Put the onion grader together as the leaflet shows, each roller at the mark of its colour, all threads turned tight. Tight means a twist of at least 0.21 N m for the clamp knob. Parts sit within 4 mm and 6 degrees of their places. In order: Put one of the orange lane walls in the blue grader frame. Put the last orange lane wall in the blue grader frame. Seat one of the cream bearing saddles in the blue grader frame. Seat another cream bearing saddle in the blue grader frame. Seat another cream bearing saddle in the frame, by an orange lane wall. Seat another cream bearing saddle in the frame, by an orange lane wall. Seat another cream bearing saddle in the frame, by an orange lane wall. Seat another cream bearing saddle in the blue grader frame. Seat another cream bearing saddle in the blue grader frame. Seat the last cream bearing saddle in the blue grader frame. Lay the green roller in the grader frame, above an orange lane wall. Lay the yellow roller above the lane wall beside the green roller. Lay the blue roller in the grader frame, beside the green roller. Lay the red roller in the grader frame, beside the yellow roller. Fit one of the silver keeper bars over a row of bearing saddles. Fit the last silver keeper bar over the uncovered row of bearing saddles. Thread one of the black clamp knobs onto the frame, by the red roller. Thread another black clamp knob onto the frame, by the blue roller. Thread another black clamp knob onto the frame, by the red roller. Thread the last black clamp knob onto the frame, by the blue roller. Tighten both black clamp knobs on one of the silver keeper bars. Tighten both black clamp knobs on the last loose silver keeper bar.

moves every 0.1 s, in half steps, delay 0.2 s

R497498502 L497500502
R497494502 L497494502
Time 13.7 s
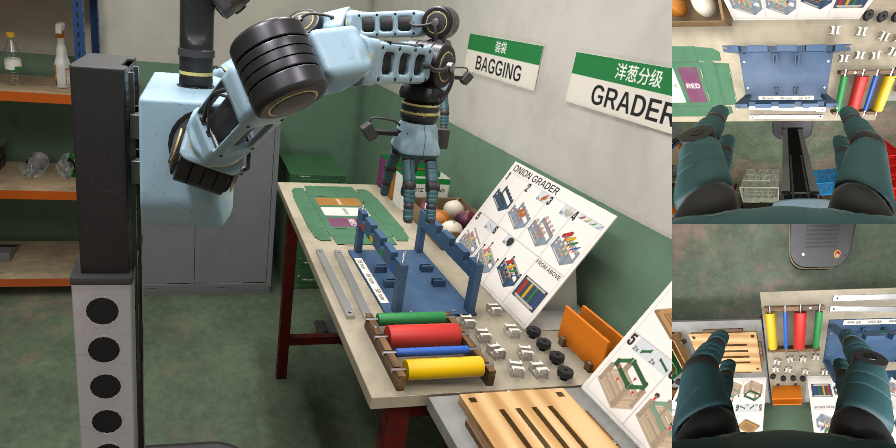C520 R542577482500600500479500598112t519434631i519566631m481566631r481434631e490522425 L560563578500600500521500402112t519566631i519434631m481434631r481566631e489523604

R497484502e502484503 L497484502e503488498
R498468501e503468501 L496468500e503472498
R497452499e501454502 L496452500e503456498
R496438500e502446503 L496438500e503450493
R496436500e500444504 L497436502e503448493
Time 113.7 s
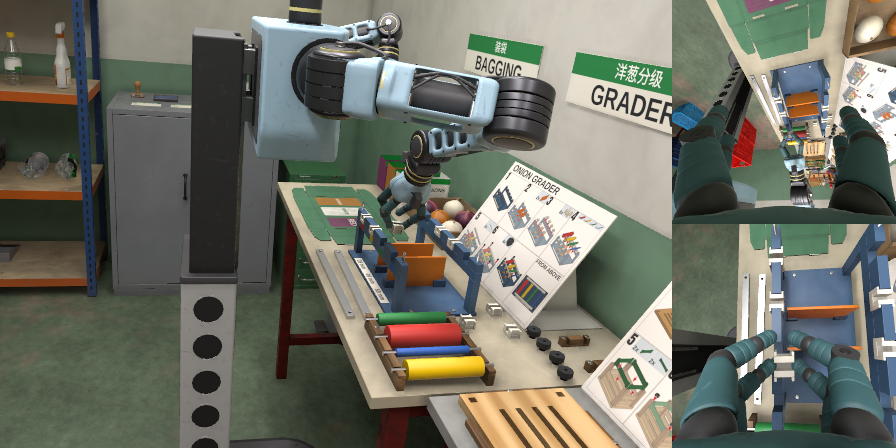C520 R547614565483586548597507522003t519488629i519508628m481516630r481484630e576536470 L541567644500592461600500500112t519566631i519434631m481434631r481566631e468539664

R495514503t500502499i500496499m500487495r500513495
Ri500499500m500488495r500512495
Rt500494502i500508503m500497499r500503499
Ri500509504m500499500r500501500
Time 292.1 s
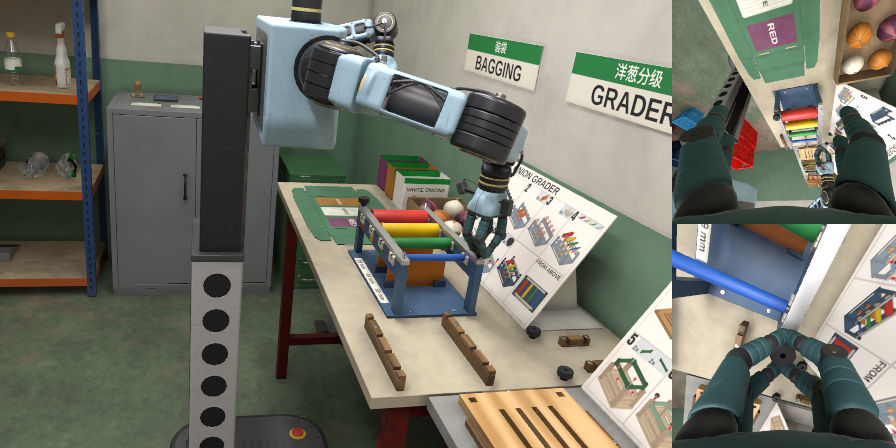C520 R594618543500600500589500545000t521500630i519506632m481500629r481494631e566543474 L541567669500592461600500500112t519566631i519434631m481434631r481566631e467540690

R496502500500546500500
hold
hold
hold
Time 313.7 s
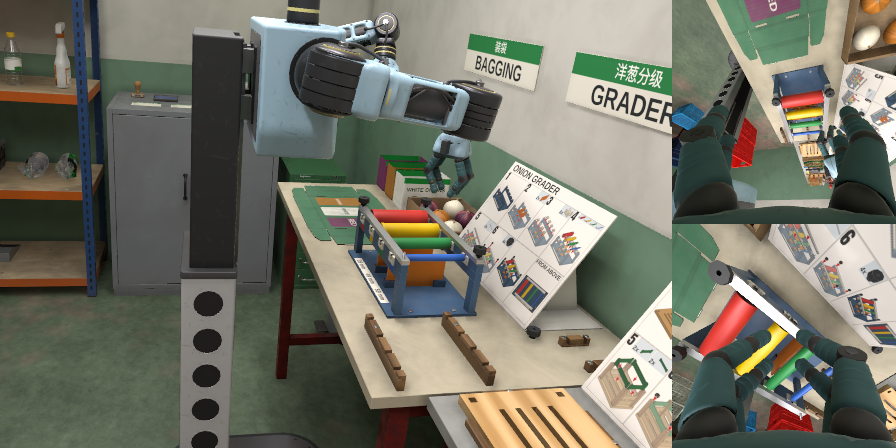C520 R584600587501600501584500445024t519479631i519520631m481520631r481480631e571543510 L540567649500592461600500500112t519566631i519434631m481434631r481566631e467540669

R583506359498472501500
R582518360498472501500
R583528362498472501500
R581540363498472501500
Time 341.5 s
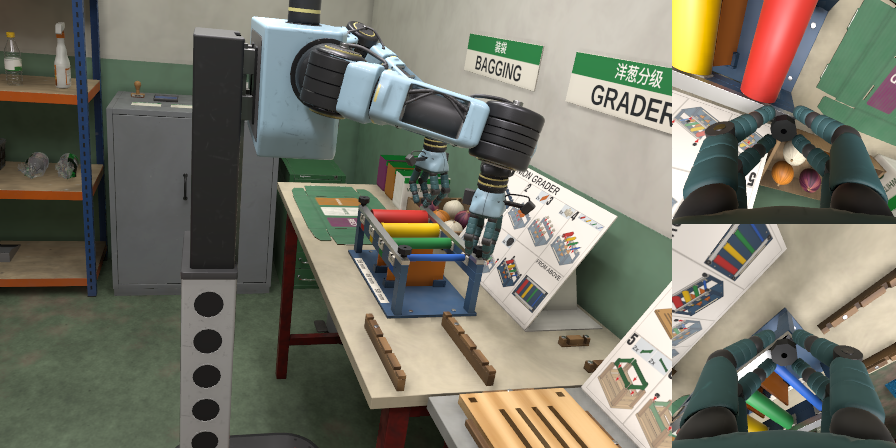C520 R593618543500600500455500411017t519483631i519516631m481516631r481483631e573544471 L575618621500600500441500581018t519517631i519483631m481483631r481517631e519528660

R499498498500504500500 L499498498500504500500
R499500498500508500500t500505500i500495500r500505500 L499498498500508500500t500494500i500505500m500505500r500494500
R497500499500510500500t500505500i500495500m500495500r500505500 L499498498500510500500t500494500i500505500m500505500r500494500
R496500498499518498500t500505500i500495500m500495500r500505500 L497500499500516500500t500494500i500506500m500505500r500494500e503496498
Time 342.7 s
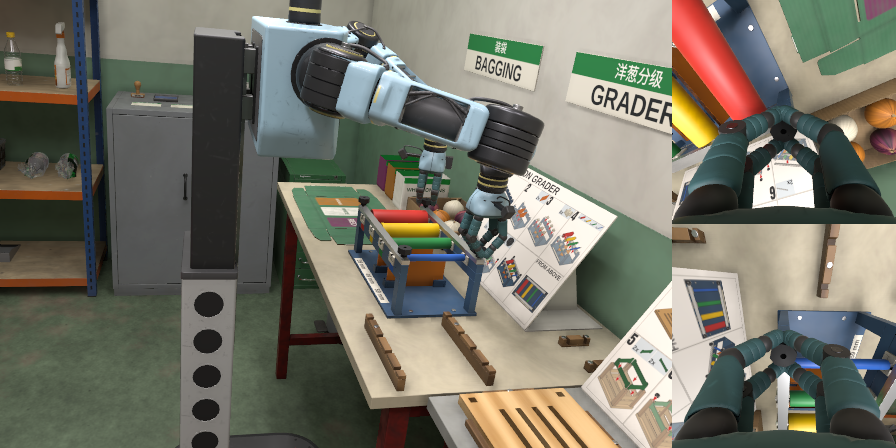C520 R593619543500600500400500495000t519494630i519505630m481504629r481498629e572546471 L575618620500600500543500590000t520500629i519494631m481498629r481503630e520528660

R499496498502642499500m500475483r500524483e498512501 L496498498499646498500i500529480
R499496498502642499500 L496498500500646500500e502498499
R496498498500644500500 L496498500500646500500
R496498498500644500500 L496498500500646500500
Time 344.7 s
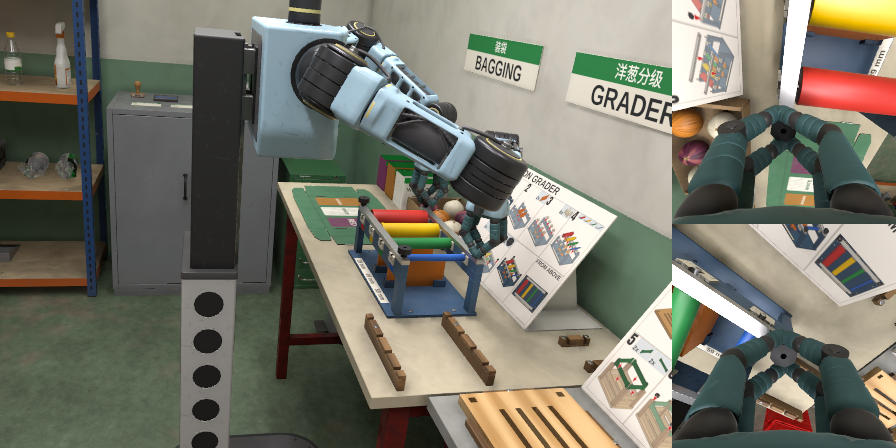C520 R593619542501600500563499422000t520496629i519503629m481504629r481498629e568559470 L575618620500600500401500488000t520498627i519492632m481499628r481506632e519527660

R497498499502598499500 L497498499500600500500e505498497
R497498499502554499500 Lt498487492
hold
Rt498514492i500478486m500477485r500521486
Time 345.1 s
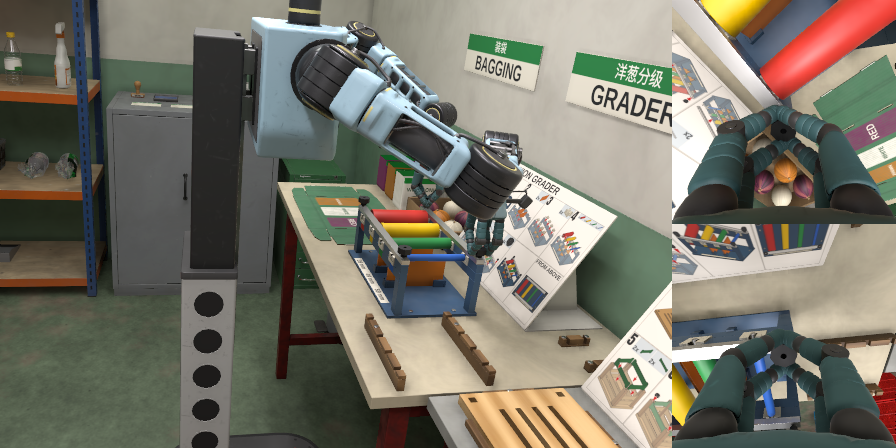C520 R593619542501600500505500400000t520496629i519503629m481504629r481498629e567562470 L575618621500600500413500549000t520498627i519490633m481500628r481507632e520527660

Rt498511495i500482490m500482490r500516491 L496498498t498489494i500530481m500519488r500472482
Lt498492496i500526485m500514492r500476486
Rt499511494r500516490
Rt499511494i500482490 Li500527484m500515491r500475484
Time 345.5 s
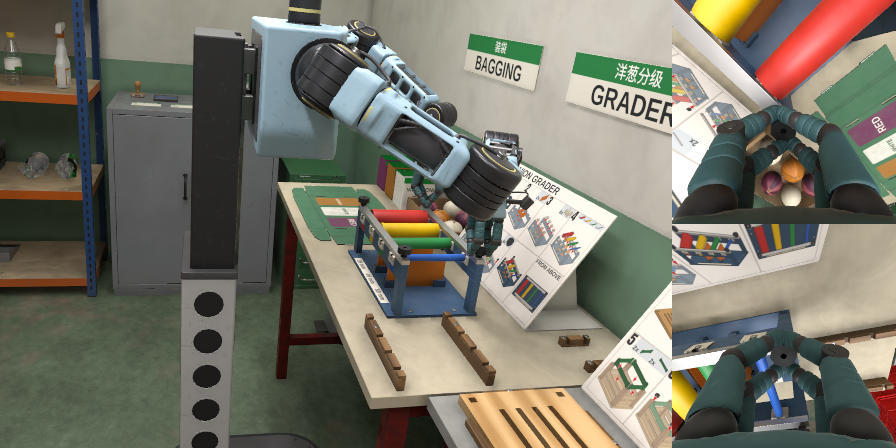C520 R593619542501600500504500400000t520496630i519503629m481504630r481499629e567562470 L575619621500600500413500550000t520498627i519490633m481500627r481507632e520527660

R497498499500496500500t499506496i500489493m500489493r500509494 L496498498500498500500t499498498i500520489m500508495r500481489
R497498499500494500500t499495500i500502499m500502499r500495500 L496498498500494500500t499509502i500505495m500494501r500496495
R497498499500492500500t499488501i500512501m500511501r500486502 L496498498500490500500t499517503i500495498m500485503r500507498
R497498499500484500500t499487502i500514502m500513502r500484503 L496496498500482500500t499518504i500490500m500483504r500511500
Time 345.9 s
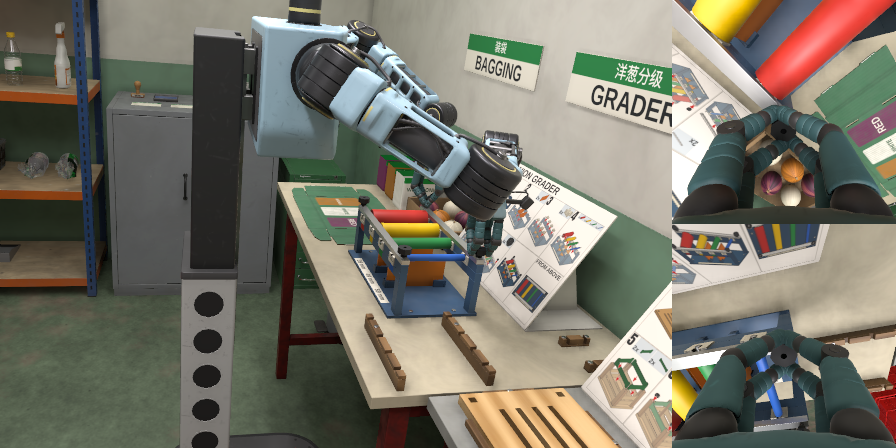C520 R593619542500600500505500400000t520495629i519504629m481504629r481498628e567562470 L575619620500600500413500549000t520500627i519493631m481499627r481506631e520527660

R497498499500448500500t499489502i500514502m500513502r500484503 L496496498500448500500t499516503i500489501m500482504r500512501
R497498499500406500500t499496501i500510501m500507501r500492501e510482501 L499498498500406500500t499507501i500493500m500487502r500506500
R499498498500376500500i500502500m500502500r500498500 L499500498500376500500t500501500i500498500m500495501r500502500
R499498498500364500500t500501500m500499500r500501500 L500500500500362500500t500498500i500501500m500501500r500499500e502500499
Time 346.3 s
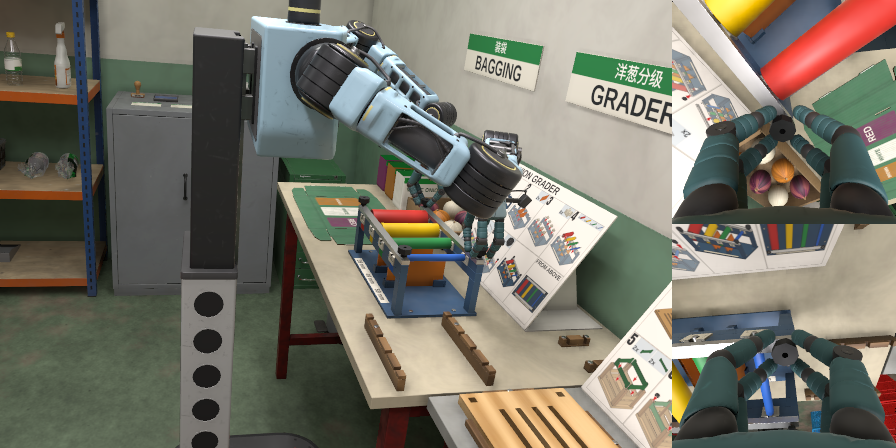C520 R593619543501600500539500408021t518482631i519519631m481518631r481481631e567561470 L575618620500600500401500516021t519519631i519482631m481480631r481518631e520527660

R499498498500360500500i500497500r500502500 L499498498500356500500m500504500
R499500498500358500500 L499498498500354500500
R499500498500356500500e508478502 L497498499500354500500t500499500e505498497
R498500497500356500500 L497498499500356500500
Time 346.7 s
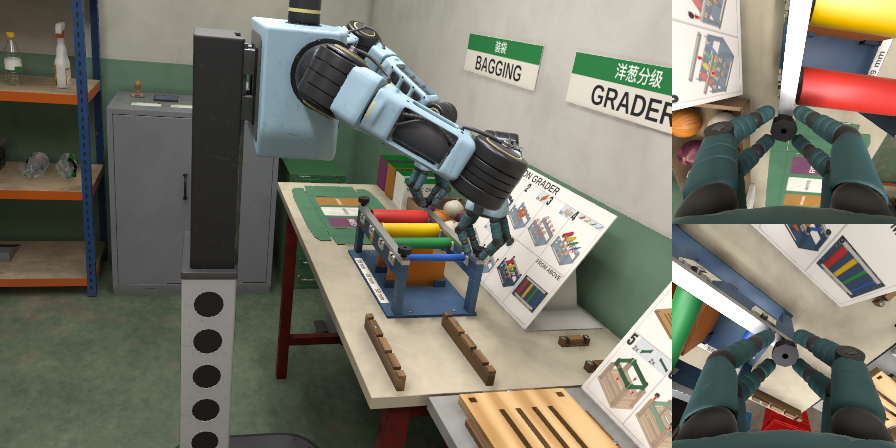C520 R593619543501600500589500454018t519483631i519517631m481517631r481483631e569558470 L575618620500600500415500448018t519517631i519483631m481483631r481517631e520528660

R499498498500356500500 L499498498500356500500
R499498498500358500500 L499498498500356500500
R499498498499358498500 L499498498500354500500e503502498
R497498499497358499500 L497498499501354502500
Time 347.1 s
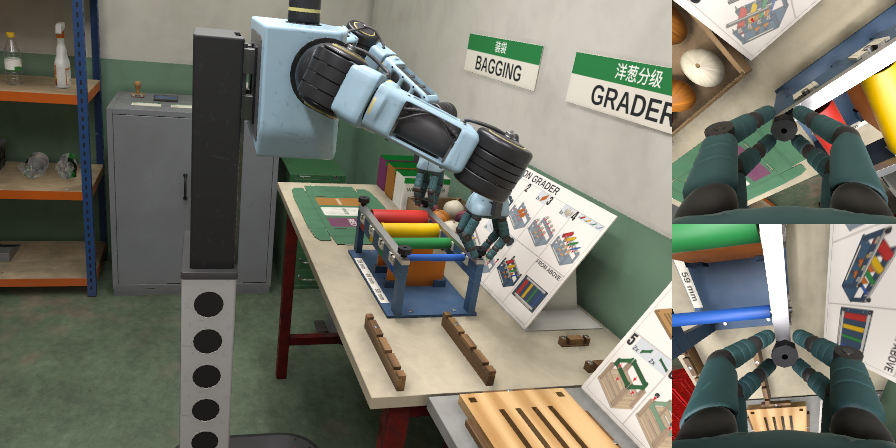C520 R593619543500600500594499534017t519483631i519517631m481517631r481483631e570554470 L575618620500600499480499402017t519517631i519483631m481483631r481516631e520528660

R496498498497358499500e508480505 L497500499501356502500
R499498498498358501500 L497498499501356502500
R499500498498356501500 L499498498502356499500e503500498
R499500498500356500500 L499498498502354499500
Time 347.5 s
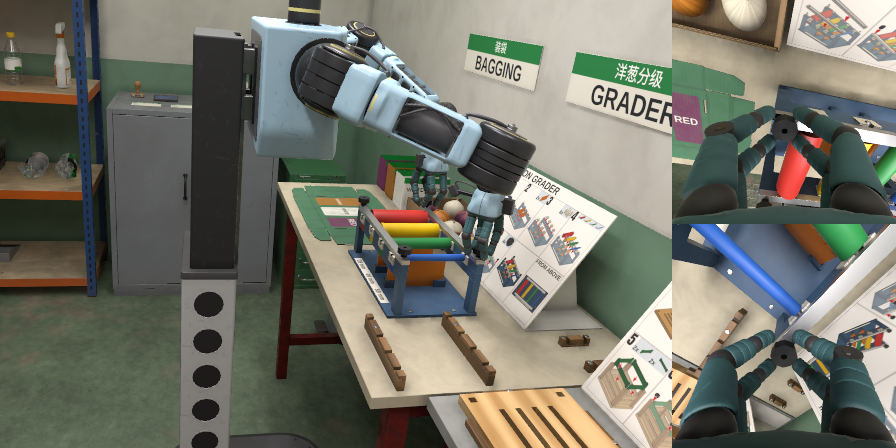C520 R593619543501600500540500592017t519483631i519517631m481517631r481483631e571552470 L575618621499600499559500419017t519517631i519483631m481484631r481516631e520528660

R497500499500356500500 L498500497502354499500e503498498
R497498499500358500500 L496500498500354500500
R499498498498358501500e506482506 L496498498500356500500
R499498498498358501500 L497498499500356500500e503498498
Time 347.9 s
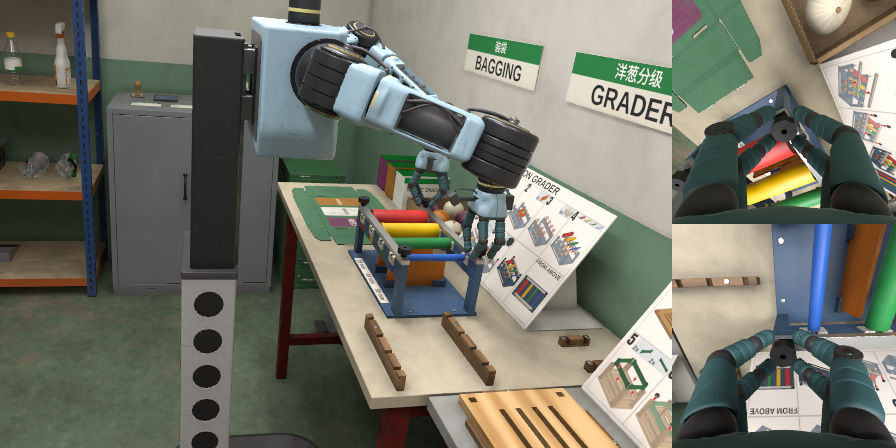C520 R593619543501600500451500587017t519483631i519517631m481517631r481483631e571549470 L575618620500600500600500500017t519517631i519483631m481484631r481516631e520528660

R499498498500358500500 L499498498500356500500
R497498499500358500500 L499498498500354500500
R498500497499356498500 L499500498500354500500e503500498
R498500497499356498500 L497498499500354500500
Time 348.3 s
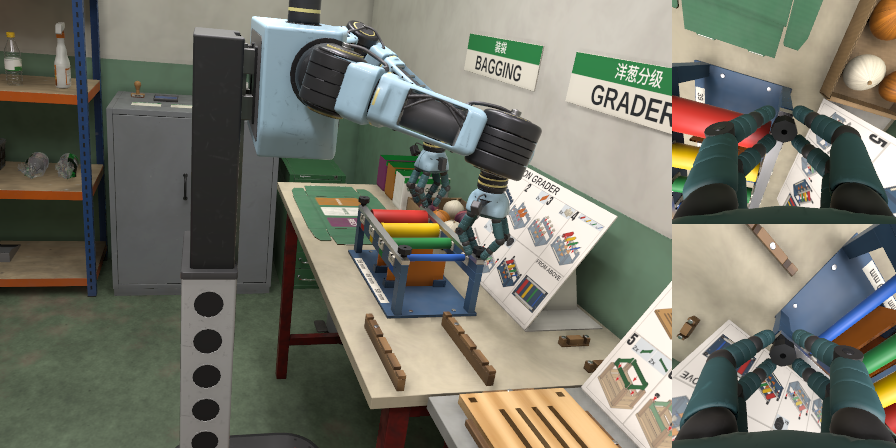C520 R593619543500600500403500525017t519483631i519517631m481517631r481483631e572547471 L575618620500600500568500573017t519517631i519483631m481484631r481516631e520528660

R497500499500356500500 L497498499500356500500
R497498499500358500500e504486507 L499498498500356500500e503498498
R497498499500358500500 L499500498500356500500
R499498498499364498500 L499500498500362500500
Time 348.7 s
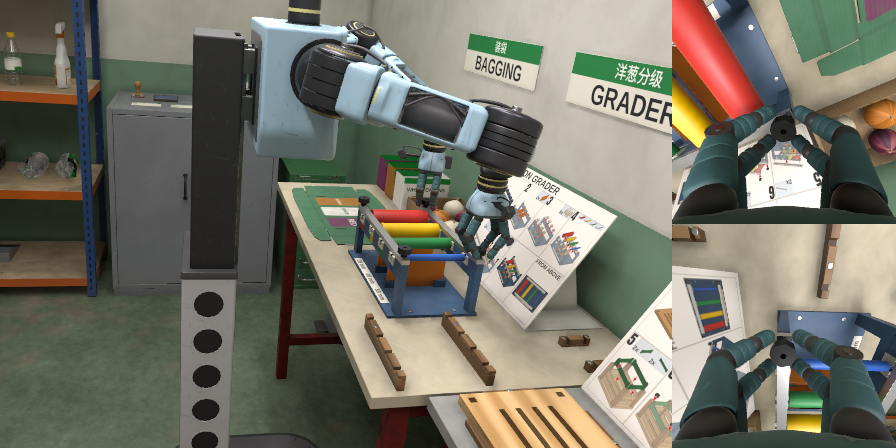C520 R593619543500600500411500455017t519483631i519517631m481517631r481483631e573545471 L575618621500600500502500600017t519517631i519483631m481484631r481516631e519528660

R499500498500402500500 L497500499500400500500
R499498498500446500500 L497498499
hold
L496498498500494500500
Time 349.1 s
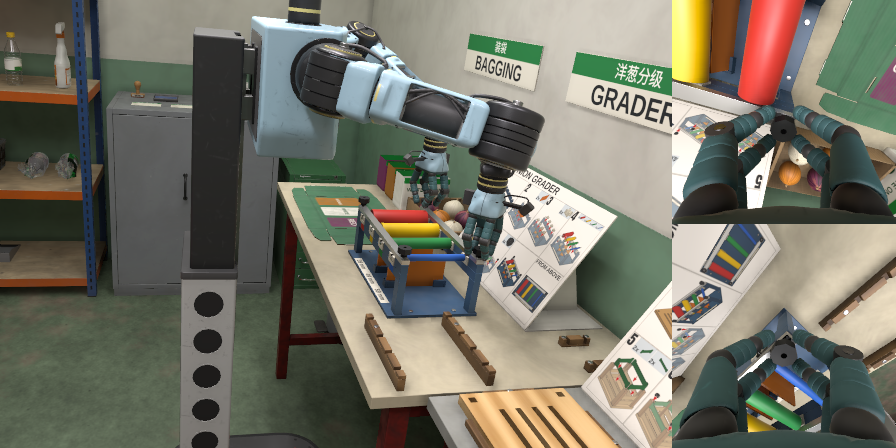C520 R593619543500600500454500411017t519483631i519517631m481517631r481483631e573544471 L575618621500600500443500582017t519517631i519483631m481484631r481516631e520528660

hold
L499498498
hold
R497500499500502500500t500505500i500495500m500495500r500505500 L499498498500502500500t500495500i500505500m500506500r500495500
R497500499500506500500 L497500499500506500500
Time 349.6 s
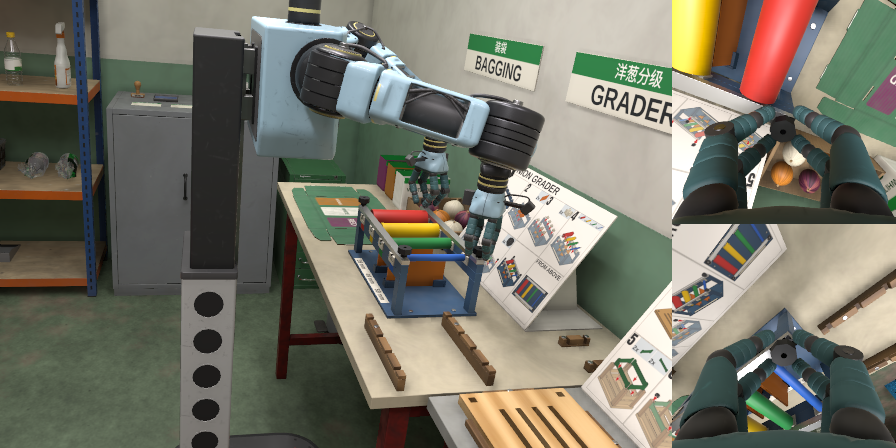C520 R593619543500600500455500411017t519483631i519517631m481517631r481483631e573544471 L575618620500600500441500581017t519517631i519483631m481484631r481516631e520528660

R497498499500508500500t500505500i500495500r500505500 L497500499500508500500t500494500i500505500m500506500
R499498498500510500500t500505500i500495500m500495500r500505500 L497500499500510500500t500494500i500505500m500506500r500495500
R499498498500532500500t500501500i500495500m500495500r500505500 L499498498500534500500t500494500i500505500m500506500r500495500
R497500499500572500500t500499500i500495500m500495500r500505500e501502502 L499498498500574500500t500494500i500505500m500501500r500495500e506496498
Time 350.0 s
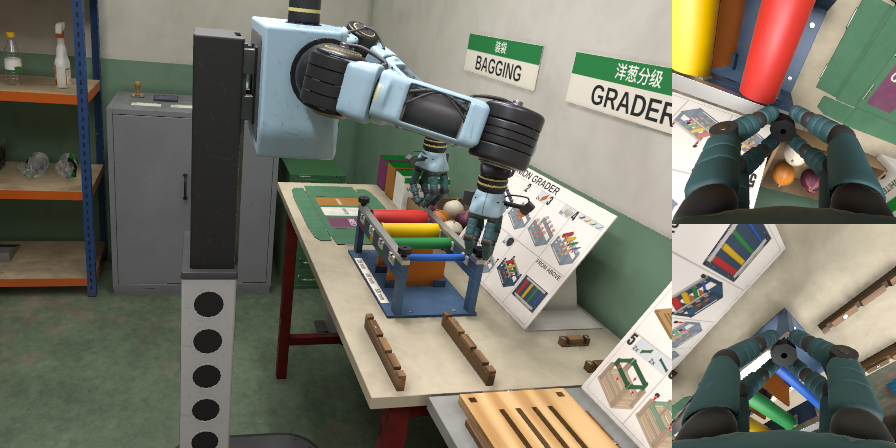C520 R593619543500600500452500412007t519488631i519512631m481512631r481489631e573544471 L575618621500600500445500583006t519510631i519488631m481490632r481511631e520528660

R497500499502610499500i500500499m500495500r500505500 L497498499500612500500i500505500r500495500
R497500499502632499500t500502500i500499500m500499500r500501500 L497498499500634500500t500498499i500502499m500504499r500498499
R497498499500640500500t500510496i500488494m500488494r500511494 L498498497499642498500t500491495i500514493m500516493r500487493e502498499
R496498498500642500500t500517492i500477488m500477487r500522487 L498500497500644500500t500483490i500525485m500527485r500476486
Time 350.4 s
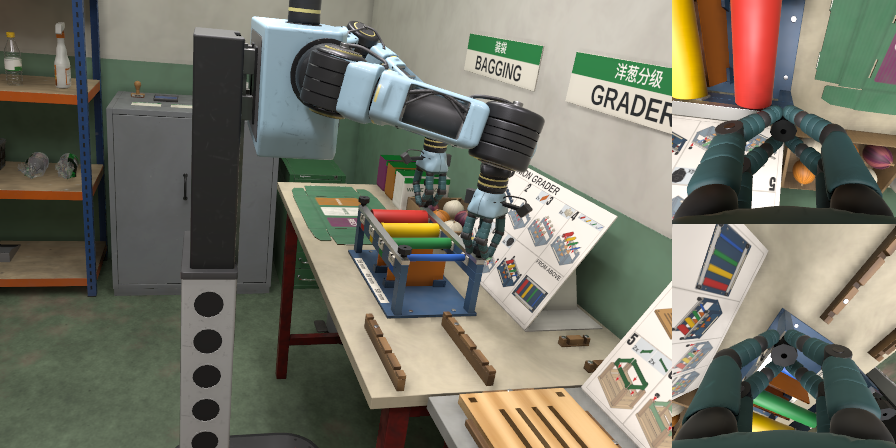C520 R593619543501600500421501439005t519488631i519508631m481508631r481493631e573545471 L575618621500600500484500599000t519506632i519491632m481491632r481508631e520528660

R497498499500642500500t500520489i500471481m500470480r500529480 L497498499500644500500t499479487i500531479m500531479r500470480
R497498499502642499500i500473482r500528481e499508503 L497498499500644500500t499483490i500528482
R499498498500644500500m500475482r500524483 L497498499500646500500m500525482r500473482e502500499
R499496498500644500500i500477484m500474482 L497498499499646498500i500529481
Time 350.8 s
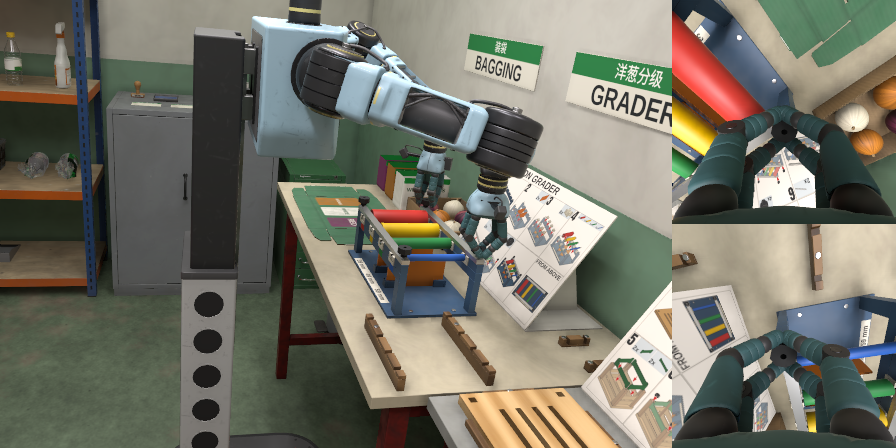C520 R593619543500600500401500515000t519495629i519501628m481504630r481498629e572547471 L575619620500600500561500579000t520500628i519494630m481499629r481505630e520528660

R499498498500644500500 L497498499499646498500
R498498497502642499500 L497498499500644500500r500472481e502496499
R496498498502642499500 L497498499502644499500
R496498498500642500500 L497498499502646499500
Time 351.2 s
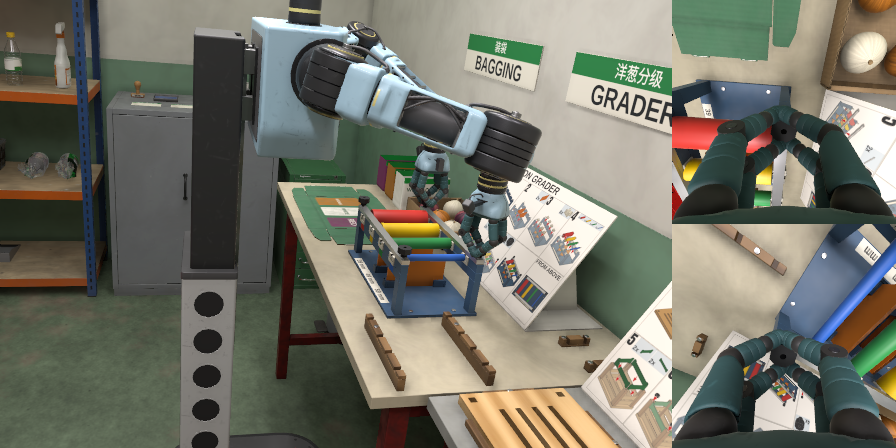C520 R593619543500600500444500583000t520495629i519502628m481504630r481498629e572549471 L575619620500600499600500509000t520499628i519493631m481499629r481506630e520528660

R496498498500644500500e498512504 L497498499499646498500
R496498498500644500500 L496498500499646498500
R496498498502644499500 L497498499500644500500e502498499
R496498498502642499500 L497498499500644500500
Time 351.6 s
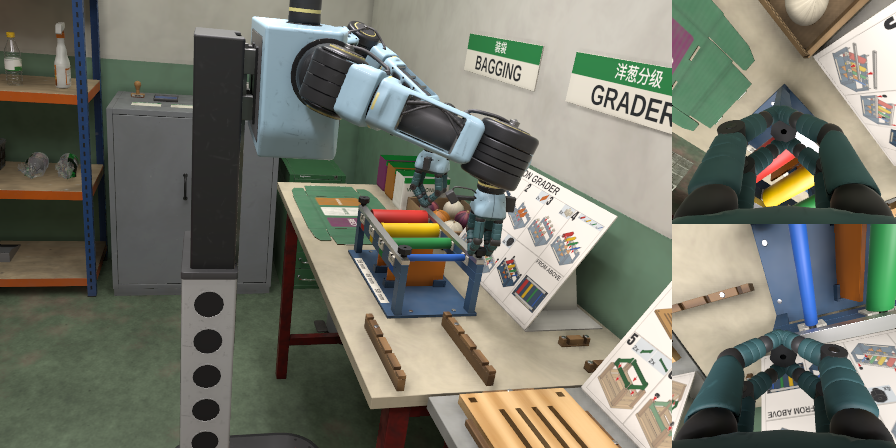C520 R593619543501600500531500595000t520495629i519502628m481504630r481498629e571551470 L575619620500600500566500425000t520499628i519493631m481499629r481506631e520528660

R496498498502642499500 L497498499500646500500
R494498499503642501500e496516500 L497498499500646500500e503498498
R494498499503644501500 L497498499500646500500i500531479
R494498499501644502500 L497498499500646500500
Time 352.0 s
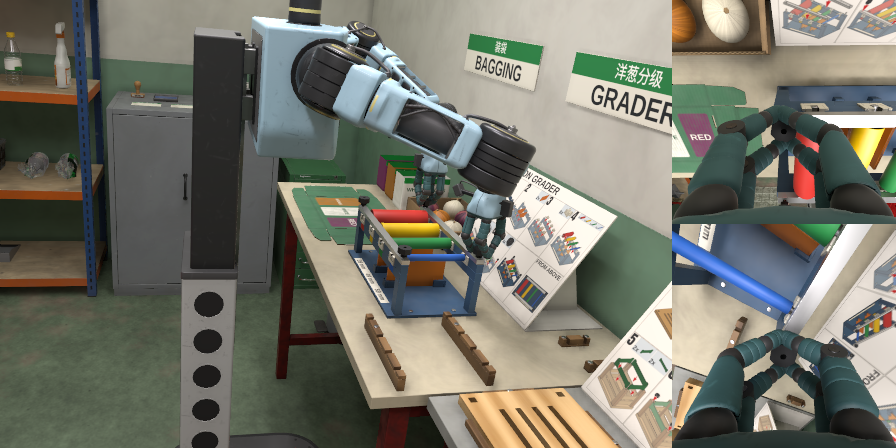C520 R593619543501600500586499552000t520495629i519502628m481505630r481498628e570554470 L575619620500600500500500400000t520499628i519492632m481499629r481506631e520528660

R496498500500644500500 L497498499500646500500e503498498
R496498500500642500500 L497498499500644500500
R496498500502642499500 L497498499500644500500
R496498500502642499500e494516502 L497498499500646500500
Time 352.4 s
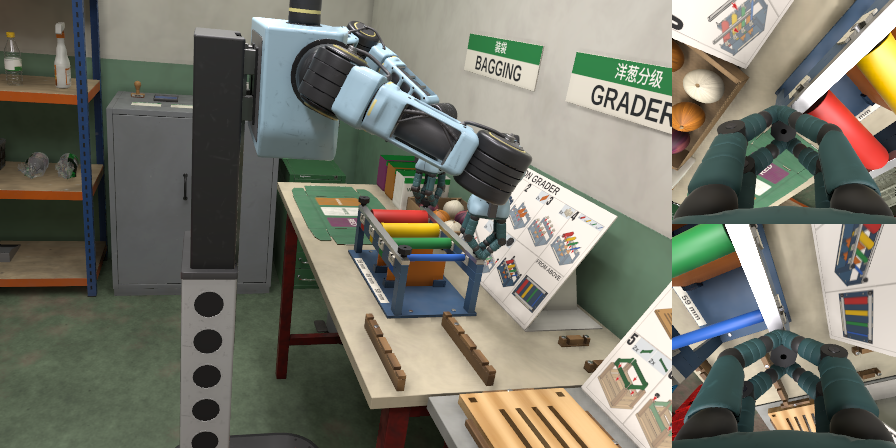C520 R593619542500600500596500472000t520495629i519502629m481505630r481499628e569557470 L575619620500600500426500433000t520498628i519492632m481499629r481506631e520527660

R496498500502642499500 L499498498498646501500
R496498500502642499500 L499498498498646501500e503500498
R496498500502618499500 L499498498500620500500
R496498500500576500500 L499498498500576500500
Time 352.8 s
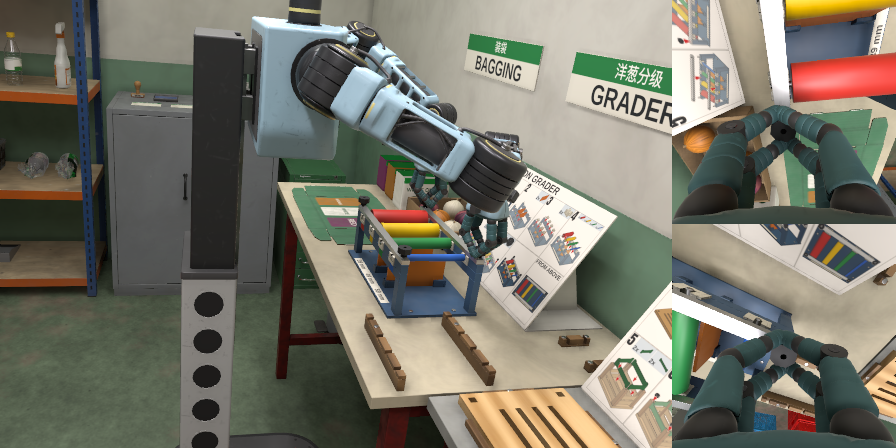C520 R593619542501600500537500407000t520495629i519502628m481505630r481499628e568560470 L575619621500600500402500519000t520498627i519491632m481500628r481507631e520528660

Lr500470480
L496498498500512500500
Lr500469479
Lm500523484
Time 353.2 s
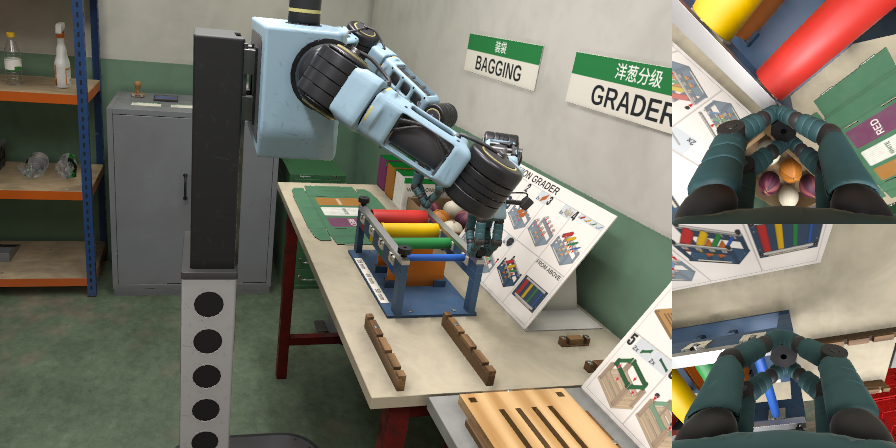C520 R593619542500600500505500400000t520495629i519502628m481505630r481499628e567562470 L575619621500600500413500550000t520498627i519490633m481501628r481507631e520528660

Rt499515492r500523484 Lt499488493m500522485
R497498499502496499500t499509495i500485490m500481488r500515490 L496498498500496500500t499495496i500525485m500514491r500477486
R497498499502492499500t499498500i500501499m500498497r500498499 L496498498500492500500t499508502i500508494m500497500r500494495
R497498499500490500500t499489503i500513503m500510501r500486503 L496498498500490500500t499517504i500495498m500484503r500506499
R497496499500482500500t499488503i500516503m500513502r500484503 L496498498500482500500t499517504i500490500m500483504r500507499
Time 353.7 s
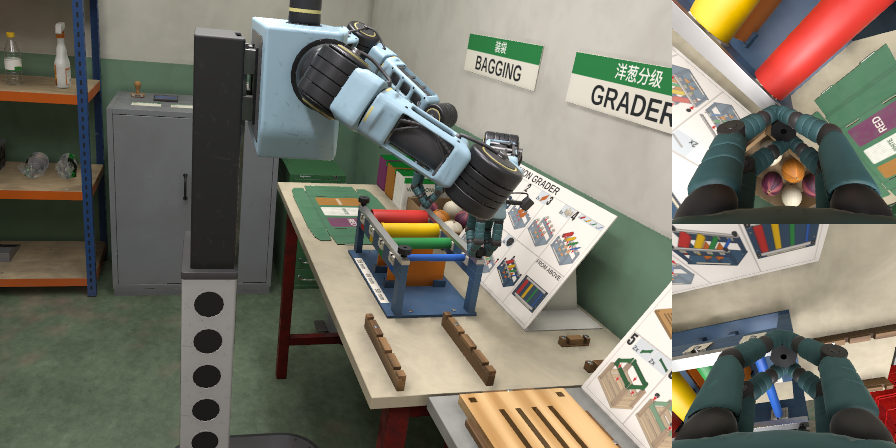C520 R593619542500600500505500400000t520495628i519502628m481505630r481499628e567562470 L575619621500600500413500550000t520499627i519491632m481501628r481510632e520528660

R497496499500446500500t499488502i500517503m500514502r500483503 L496496498500446500500t499516503i500489501m500481504r500510501
R497498499500406500500t500495500i500513501m500509501 L497498499500406500500m500485503e503498498
R499500498500376500500t500499500i500504500m500502500r500497500 L499498498500376500500t499502500i500498500m500493501r500502500
R499500498500364500500i500499500r500501500e510476501 L499500498500362500500t500498500m500499500
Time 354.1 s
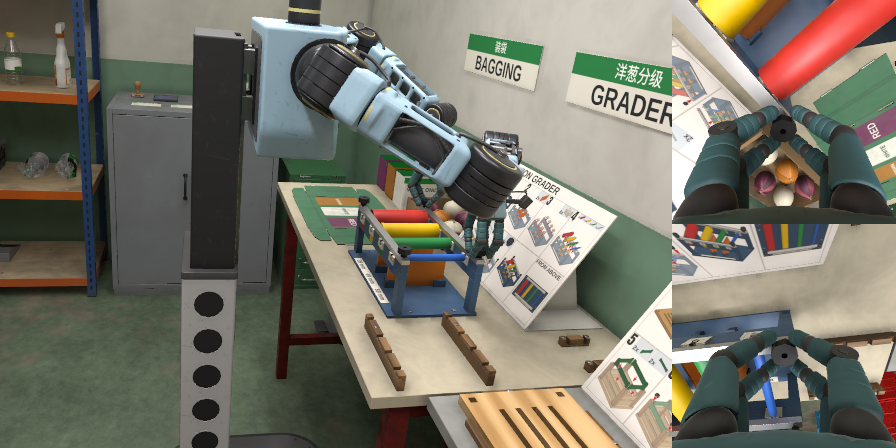C520 R593619543500600500523500403018t519482631i519517631m481517631r481483631e567561470 L575619620500600500406500533017t519517631i519484631m481484631r481516631e520528660

R499500498500360500500t500501500i500496500m500498500r500503500 L499500498500356500500i500501500m500503500
R497500499500358500500t500501500 L497498499500354500500m500503499
R499498498500358500500 L497498499500354500500e502500499
R499498498500356500500 L497498499500356500500
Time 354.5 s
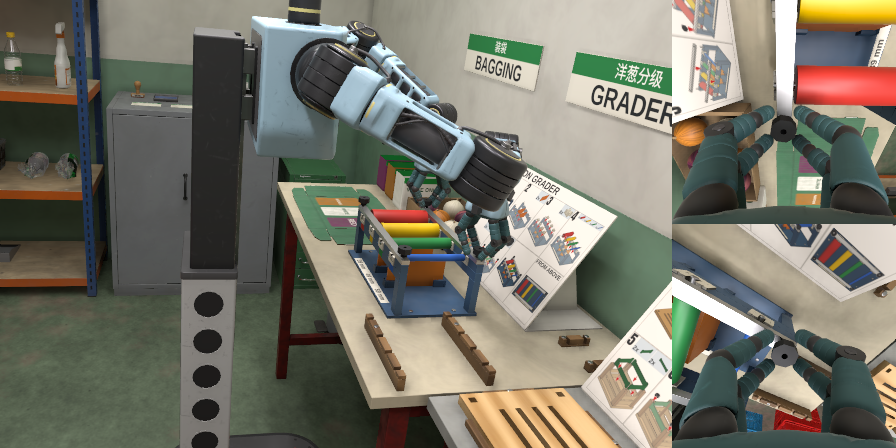C520 R593619543500600500584500446019t519483631i519518631m481517631r481483631e569557470 L575619620500600500410500457018t519517631i519483631m481481632r481517631e520528660

R499498498500356500500e509480504 L497498499500356500500m500501500
R498500497500358500500 L499498498501356502500e505500497
R499498498500358500500 L499498498501354502500
R499498498499358498500 L499498498503354501500
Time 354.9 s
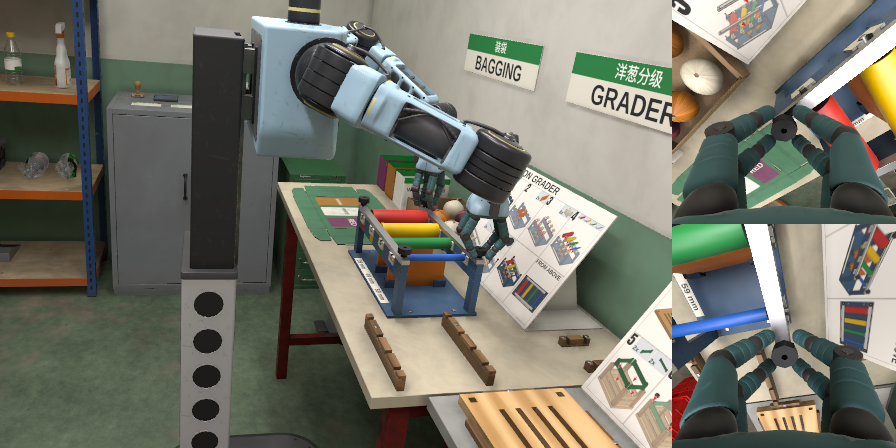C520 R593619543500600500597499525017t519483631i519517631m481517631r481483631e570554470 L575619621500600499470499405017t519517631i519483631m481483631r481517631e519528660

R499498498499356498500 L499498498502354499500e503498498
R496500498498356501500 L497500499502356499500
R497498499498358501500e507480503 L497500499500356500500
R497498499498358501500 L497500499500354500500e502500499
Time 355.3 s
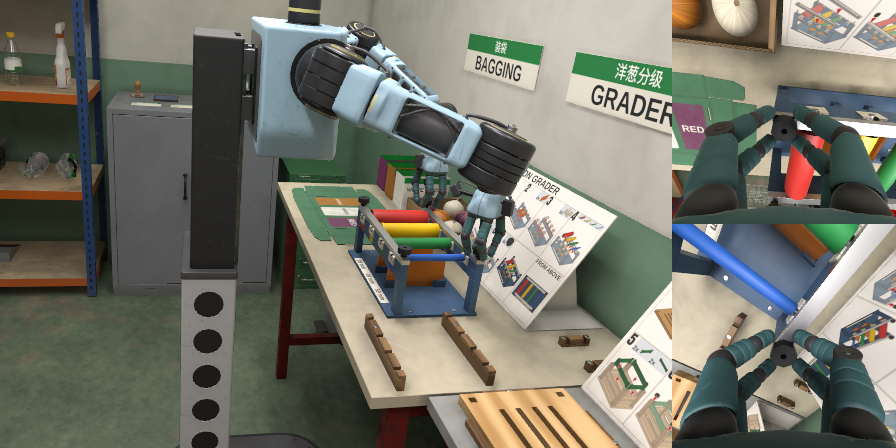C520 R593619543501600500549499587017t519483631i519516631m481517631r481484631e571552470 L575619620500600500551500414017t519517631i519483631m481483631r481517631e520528660

R499500498500358500500 L499498498500354500500
R499500498500356500500 L499498498500354500500
R499498498500356500500 L498498497500356500500e503500498
R499498498499358498500 L496498498500356500500
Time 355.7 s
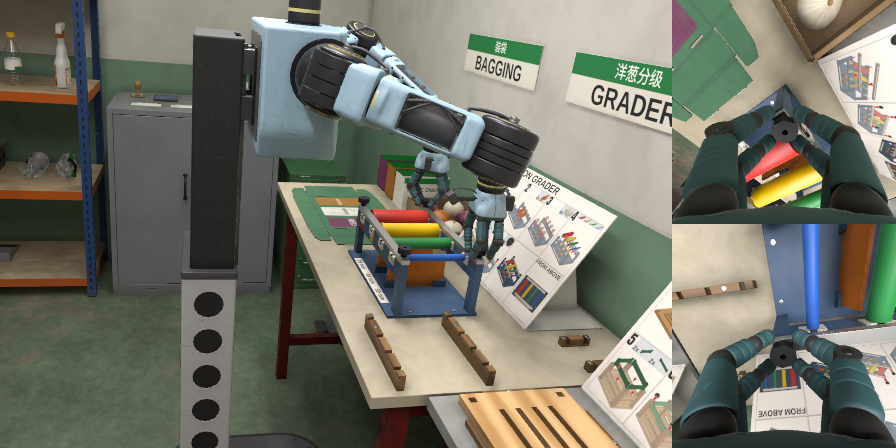C520 R593619543500600500470500595017t519483631i519516631m481517631r481484631e572549470 L575619621500600500598500479017t519517631i519483631m481483631r481517631e520528660

R497498499499358498500 L496498498500356500500
R497500499499358498500e506484506 L499498498500354500500e506498498
R496500498498356501500 L499500498500354500500
R499498498498356501500 L499500498501354502500
